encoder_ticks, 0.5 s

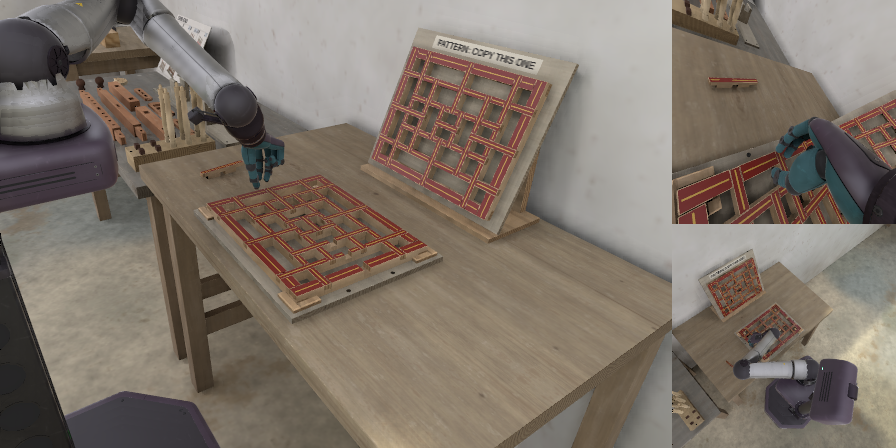R joints -49 82 -64 123 -47 -83 54, 457 50 889, 3 1 -100, 76 65 3, 22, tips 15 28 124, 24 65 125, 6 65 125, -10 40 66, -22 39 59. Torso joints 782. Base. Camera -8 -886 1377, 51 70 -50, 82 -57 3
1489,2978,1321,3452,1515,1098,2668,22,15,28,124,24,65,125,6,65,125,-10,40,66,-22,39,59,782,0,0,2048

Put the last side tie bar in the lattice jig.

1327,2981,1315,3327,1397,1027,2562,22,14,29,124,24,66,125,6,66,125,-10,40,66,-21,39,59,782,0,0,2048
